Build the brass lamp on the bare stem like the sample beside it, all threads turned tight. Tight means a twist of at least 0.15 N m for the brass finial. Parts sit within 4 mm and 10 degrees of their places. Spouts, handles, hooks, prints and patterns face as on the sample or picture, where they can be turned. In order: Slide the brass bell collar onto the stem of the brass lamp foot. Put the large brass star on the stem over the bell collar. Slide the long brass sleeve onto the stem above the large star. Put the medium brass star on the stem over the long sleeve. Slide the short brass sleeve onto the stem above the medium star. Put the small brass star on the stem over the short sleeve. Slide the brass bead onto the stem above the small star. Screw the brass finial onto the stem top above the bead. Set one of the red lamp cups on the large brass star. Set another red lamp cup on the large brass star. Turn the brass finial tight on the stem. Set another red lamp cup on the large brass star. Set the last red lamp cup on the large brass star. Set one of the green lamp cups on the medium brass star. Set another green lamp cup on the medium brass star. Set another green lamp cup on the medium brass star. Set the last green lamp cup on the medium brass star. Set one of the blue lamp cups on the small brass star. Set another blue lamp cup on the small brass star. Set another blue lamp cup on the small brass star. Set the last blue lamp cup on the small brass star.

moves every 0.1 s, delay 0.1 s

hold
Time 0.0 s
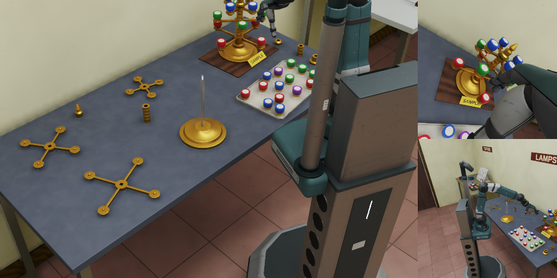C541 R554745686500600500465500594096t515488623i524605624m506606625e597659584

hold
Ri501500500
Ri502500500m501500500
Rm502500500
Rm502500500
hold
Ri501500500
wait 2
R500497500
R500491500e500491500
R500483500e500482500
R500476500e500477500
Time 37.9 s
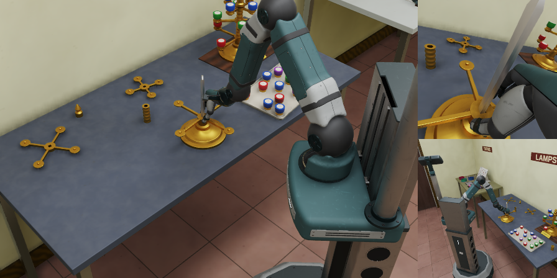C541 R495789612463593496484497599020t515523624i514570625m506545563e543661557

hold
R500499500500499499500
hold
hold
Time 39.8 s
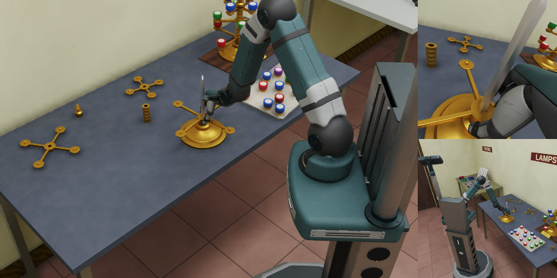C541 R496789612462593496485498599023t515520624i515573625m506543574e543662557

Rt500504500i500501500
Rt500506499i500493499
Rt502521495i503478494m500500497
Rt503534487i505464486
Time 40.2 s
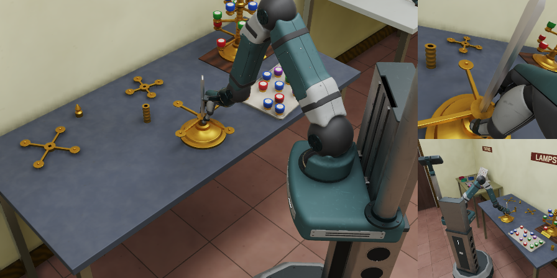C541 R495789612462592497485497599019t515523624i515571625m506543574e543662557

Rt504538484i506462483m500500497
Rt504539484i505462483m500500497
Rm500500497
Rt505536485i505463484m500500497
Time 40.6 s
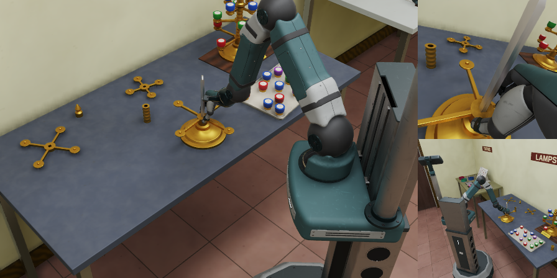C541 R495789612462592497485498599017t515524624i516570625m506543570e543662557

Rt504533487i504466486m500500497
Rt504530489i504469488m500500497
Rt503527491i504472490m500500497
Rt502525492i502473491m500500497
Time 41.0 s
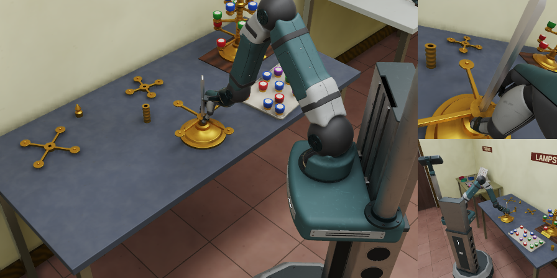C541 R495789612462592497485498599018t516524624i515570625m506543566e543662557

Rt502524493i504475493
R500500500500498498500t501523493i503476493m500501498
R500500500501497497500i504477493
R499500500501496496500t501522494
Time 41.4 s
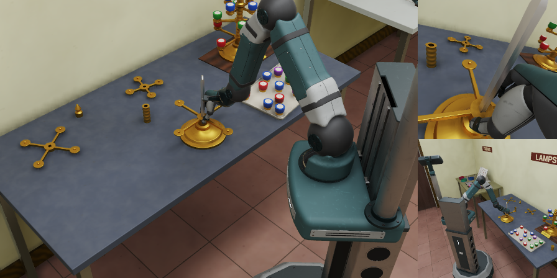C541 R496789612463593496483497599019t516524624i515570625m506544564e543662557

R499500500500496497500i503478494m500501499
R499500499500498498500t501523493i503476492
Rt501525492i503475492
R500500500
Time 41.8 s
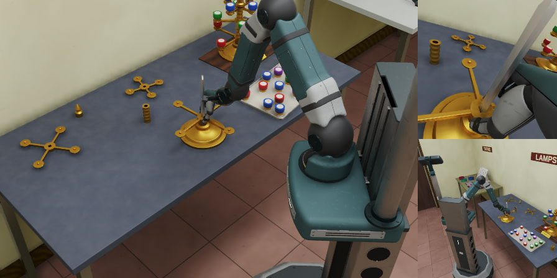C541 R495789612467594495479497598019t516524624i516570625m506545562e543661557

Rt502528491i504472490
Rt502529491i504471490
R500500500501498498500
R499499500501496497500t502530490i502470489
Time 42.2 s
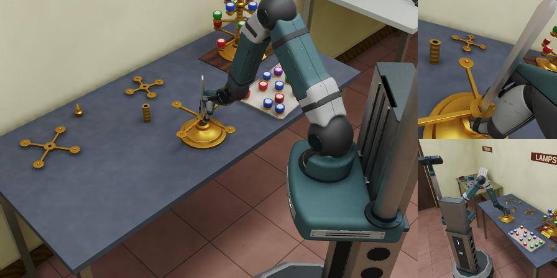C541 R496789612468595495478497598019t516524624i519570626m506545562e543661557

R499499500501497497500
R499500500t504530490i500469488
hold
R500500500500500500500t506530489
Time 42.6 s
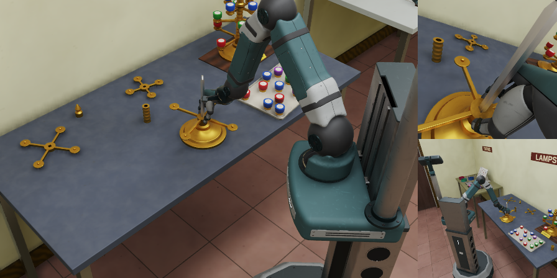C541 R495789612470595495476497597019t515524624i516570625m506545562e543661557

Rt504523493i503477493
Rt499508498i503492498
Rt497499500i502501500
Rt496497500i501503500
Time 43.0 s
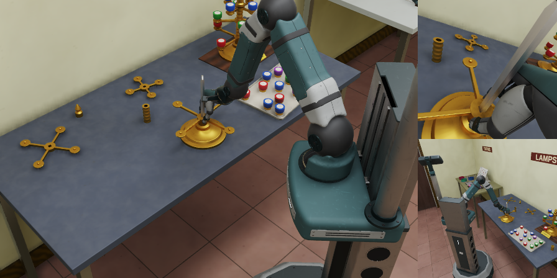C541 R495789612470595495476497597021t516522624i517571625m506545562e543661557

Rt498496500i501504500
hold
Rt500497500i500502500m500500501
Ri499500500m500499505
Rt501494500i499505500m500499506
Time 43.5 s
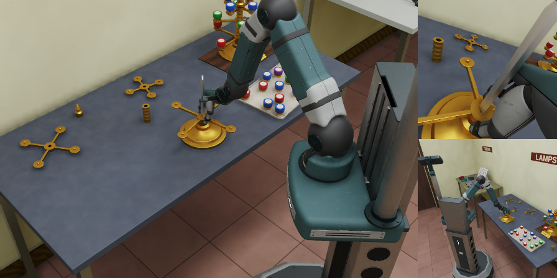C541 R495789612470595495476497597026t514519624i517575625m506545563e543661557

R500499500i499505500m500500506
Ri499505500m500500506
Rm500500505
R500498500i499501500m500499504
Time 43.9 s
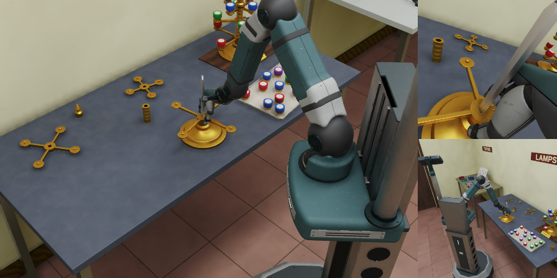C541 R495789612470595495476497597034t515513624i516580625m506544571e543661557

R503489500500501500500
R507481500
R511481500500502500500m500500501
R515485498500502500500
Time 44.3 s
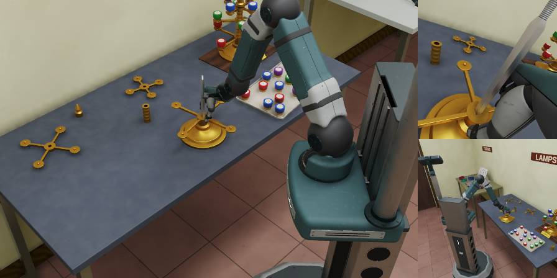C541 R497785612470595495477497597034t515513624i515580625m506543574e545658554

R522491489500503500500
R527494479500503500500
R526498469500501500500
R522501463
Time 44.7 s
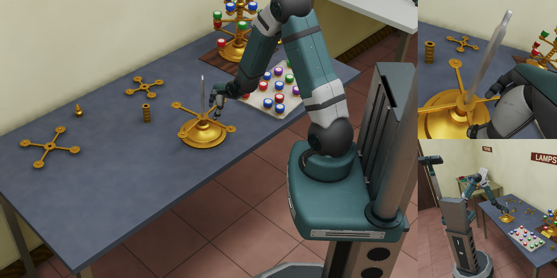C541 R507780606470595497481497598034t515513624i515581625m506544574e552651548

R515503466499498500500
R510502474
R505502486
R501501495
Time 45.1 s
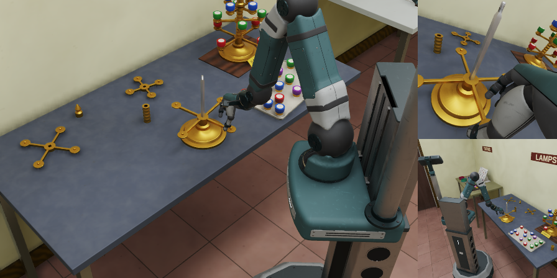C541 R513781593470595496479497598034t515513624i515581625m506544574e553649544

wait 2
R500500500
hold
Rt500499501i500502501m500500501
Rt500494501i502508501m499501511
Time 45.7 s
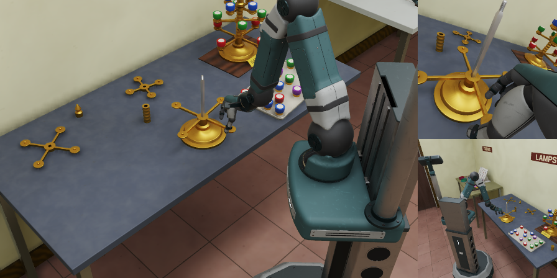C541 R513781592470595496479498598035t515513624i515581625m506544574e553649544

Rt500485501i505515501m498514535
Rt500479499i507521499m499537547
Rt500481498i506515499m501558539
Ri505510498m502545518
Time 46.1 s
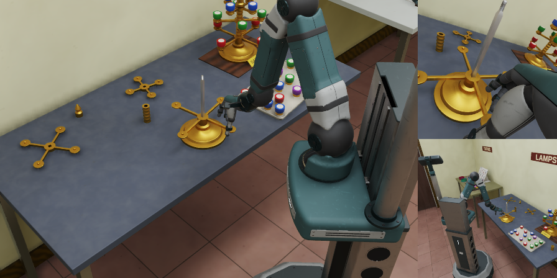C541 R513781592470595496479498598081t515493624i522602625m505575622e553649544

Ri502504499m502528503
Rm501513499
hold
R497500499501498499500t500513501i500490501m500489500
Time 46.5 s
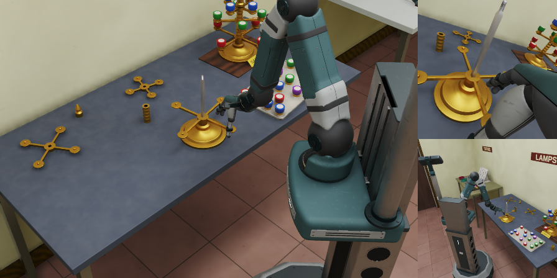C541 R513781592470595496479498598096t515488623i524605624m507605625e553649544

R491499496502493498500t500516501i500488501m500489500
R484498494504489496500i500488501m500489500
R478498492505486495500t500511500i500490500m500489500
R474498492505484494500t500513500i500489500m500488500
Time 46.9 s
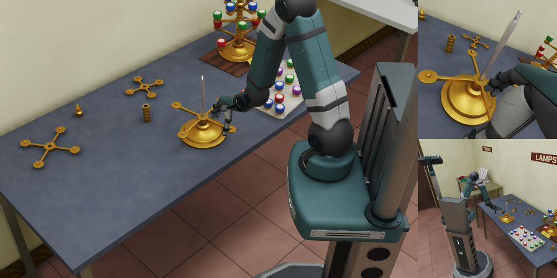C541 R507781590476597497465494593072t515505624i523591626m507592626e551649543

R472498494506483494500t500514500i500490500m500488500
R470497498507483494500i500490500m500488500
R469497503507484494500t500503500i500491500m500495500
R467497508507484494500t500502500i500495500m500495500
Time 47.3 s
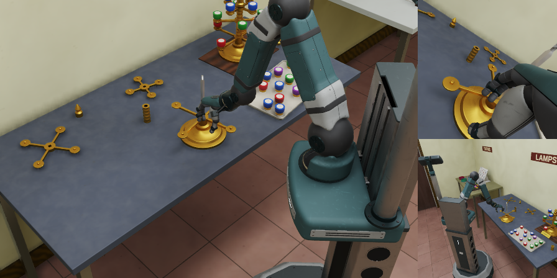C541 R497780590484599501445491583047t515517624i523580626m507578626e548650542

R465498514507485493500t501500500
R464498519508485493500t501509499i500496499m500494499
R463499522509485493500t500501500i500498500m500498500
R463500523509485493500i500499500m500501500
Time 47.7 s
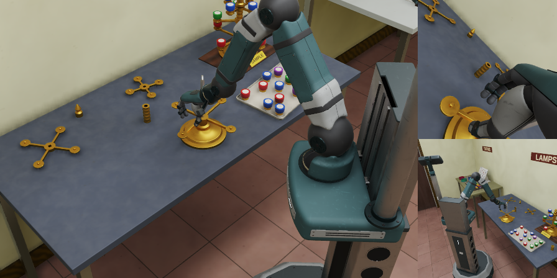C541 R481779598495599511425489565037t516522624i523574625m507573625e540655544

R463502522509485493500m500502500
R463503522509485493500
R463503523509486493500
R463504524509486493500
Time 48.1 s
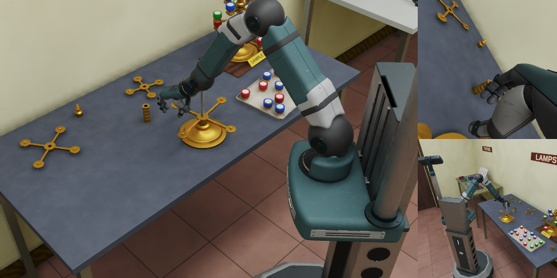C541 R465780609503597524412491546041t515519624i523575626m507575625e532662549

R463505524510486493500
R463506524510486493500
R463508524510486493500
R467512524509488494500
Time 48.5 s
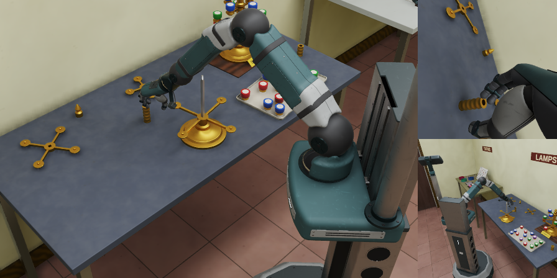C541 R450783620507592538403497525041t515519624i523575626m507575625e524674554

R476517520507491496500
R486517514505495498500
R494510507
hold
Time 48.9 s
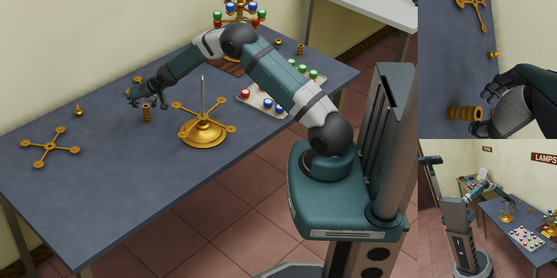C541 R443789627508589545401500517041t515519624i523575626m507575625e520684558

hold
hold
hold
R501510503
R502520506500501500500
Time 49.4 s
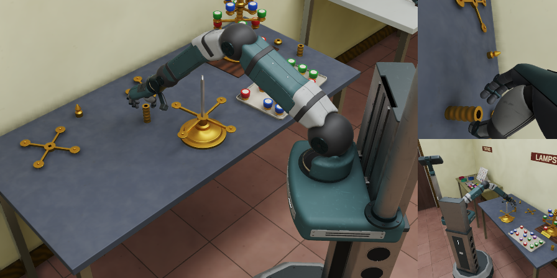C541 R443789627507589545401500517041t515519624i523575626m507575625e520684558

R501522507
R501517506500501500500t500506500i500493500m500494500
R501510503t500513500i500487500m500488500
R501505501i500487500m500488500
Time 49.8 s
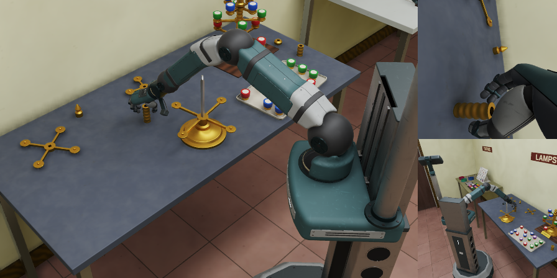C541 R444797630508589545402500518036t515521624i523572626m507572625e518691560

Rt500510500i500493500m500495500
Rt500499500m500498500
Rt501507498i499494498m500497499
Rt501514495i499491497m499493497
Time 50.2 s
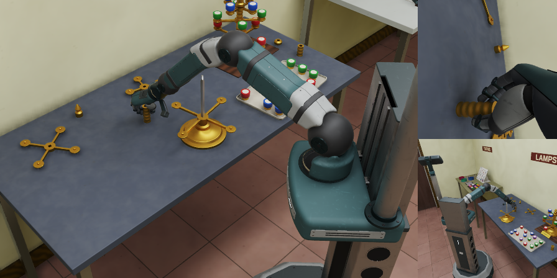C541 R444798630508589545402500518021t515529625i524564626m507565626e518691560

Rt502520493i499489496m499491496
hold
R500498500t502519494i498489497m500491497
R501486500
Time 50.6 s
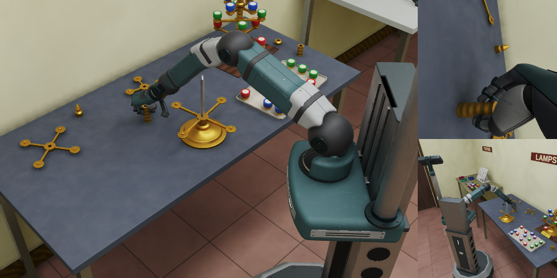C541 R444798630508589545402500518018t515530624i524562625m506564625e518691561

R504472499
R512460496500501500500
R521455492
R526454491500502500500
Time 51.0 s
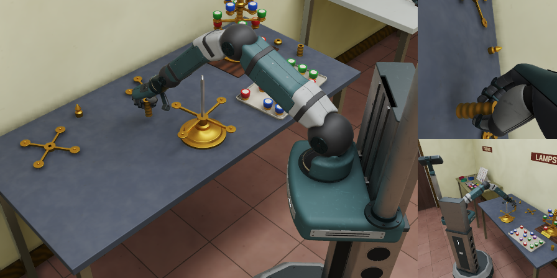C541 R447786628508589545402500519018t515530624i524562626m507563625e523678557

R529456490500502500500
R531458489500502500500
R532459489500503500500
R532459490
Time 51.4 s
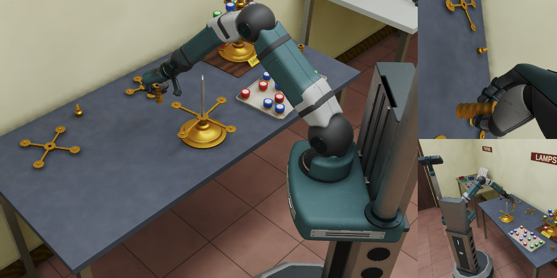C541 R459768624509589545402499522018t515530624i524562626m507563625e534661549

R532459490499503499500
R533459489499503499500
R533459489500503500500
R534460489500503500500
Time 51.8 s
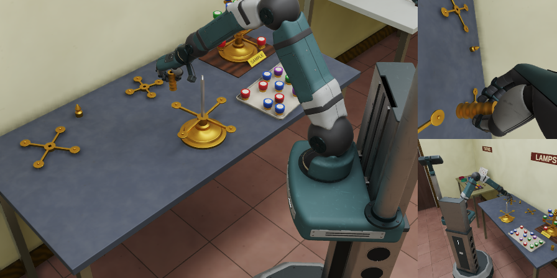C541 R473751619511589544403499525018t515530624i524562626m507563625e547649539

R534461490499503499500
R534464490499503499500
R533469490500504500500
R529480491500503500500
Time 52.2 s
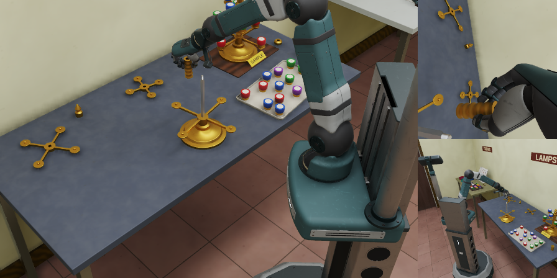C541 R487735613513589543405500530018t515530624i524562626m507563625e560641527

R523490493500503499500
R513497497
hold
hold
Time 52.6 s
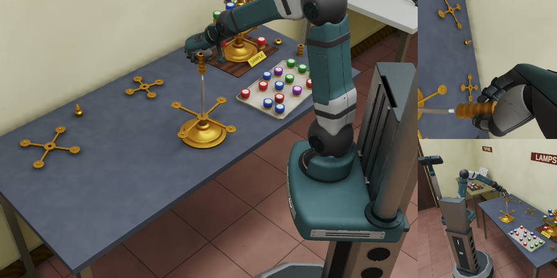C541 R494731611515589543405500533018t515530624i524562626m507563625e564639523

hold
R501504501499503502500
R501508501498505504500
R501512501
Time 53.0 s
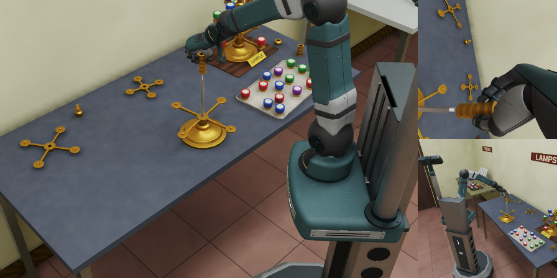C541 R495733611514590542406498535018t515530624i524562626m507563625e564640524

R501513500t503519494i498489496m499491496
R501513500
R500514500
R500520500
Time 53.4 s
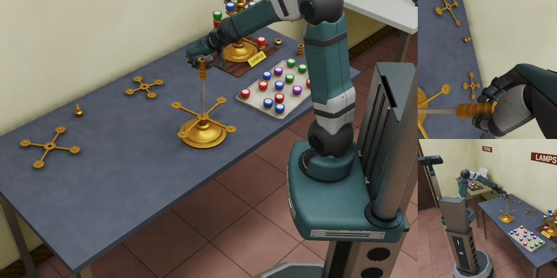C541 R495737611514590541407497537018t515530624i524562626m506563625e563640526

R500528500
R500536500
R500543500
R500546500
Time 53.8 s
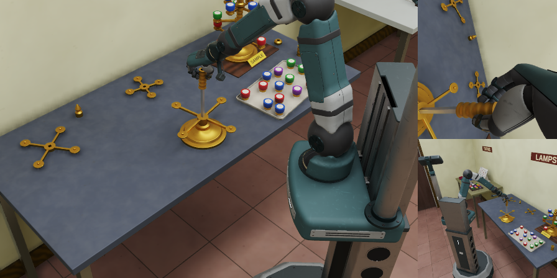C541 R495751611514590541407497537018t515530624i524562626m506563625e556644534

R500545500
R500543500
R500540500
R500531500
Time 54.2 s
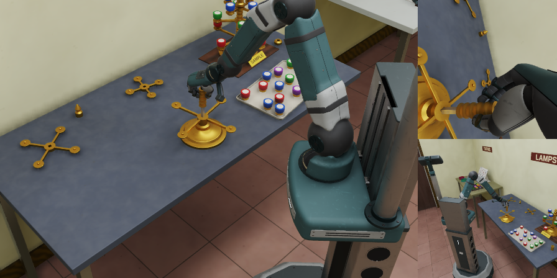C541 R495770611514590541407497537018t515530624i524562626m506563625e547651544

R501520500
R501509500
R500503500
hold
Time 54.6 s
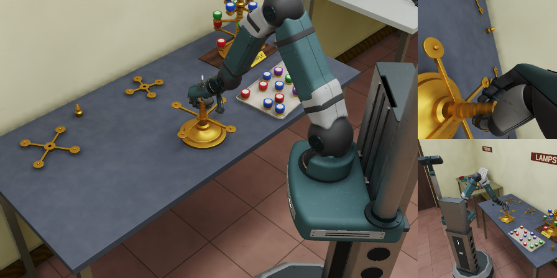C541 R495778611514590541407497537018t516530624i524562626m506563625e545654547

hold
Rt501510497i499494498m500495498
R500499500t500501500i500500501m500499500
Rt500498500i500502500m500502500
Rt500496500i500504500m500504500
Rt500490500i500512499m500511500
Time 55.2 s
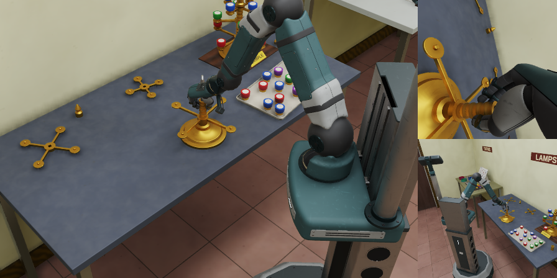C541 R495777611514590541407497537022t515528624i524564626m506565625e545654547

R500497499t500489500i500512499
R499487494t500494500i500508500m500507500
R497476489500499501500i500502500
R494466487498500502500
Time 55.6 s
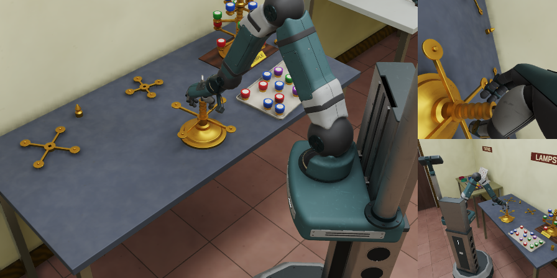C541 R494774610513590541407497536042t515518624i524575625m506575625e547651543

R493460488496502503500
R494454491495506505500
R496451494493509507500
R500457497493510507500
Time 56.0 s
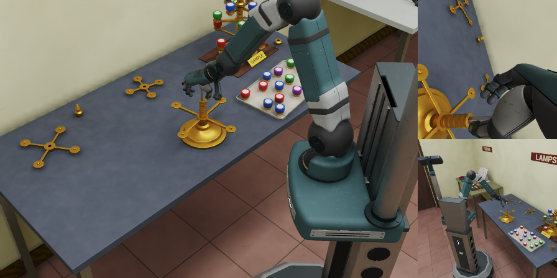C541 R492756605509593535409493541041t515519624i524575626m506575625e556643531

R503467499495509506500
R503482501497505503500
R502494501
hold
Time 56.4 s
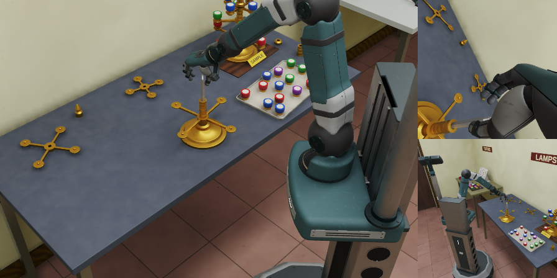C541 R492745604506596528415490551041t515519624i524575626m506575625e561641526

hold
hold
Rt500497501i500504501m500496498
Rt499487502i497515502m499483488
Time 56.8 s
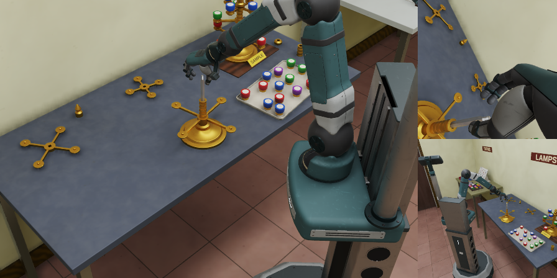C541 R493745604506596528414491551041t515519624i524575626m506575625e561641526

Rt500477500i496524500m499470468
Rt500474498i495525497m500474458
Rt501480497i494517496m501486463
Rt500489498m501497483
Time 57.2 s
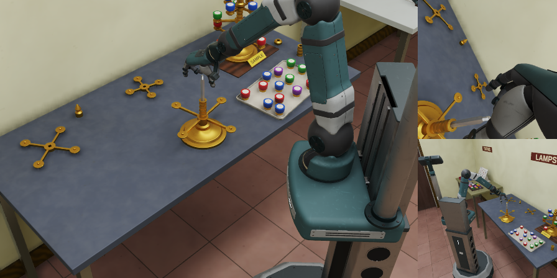C541 R493745604506596528414491551062t515495625i519600625m505544589e561641526

Ri497503499m501498493
Rm500500496
hold
B506500503
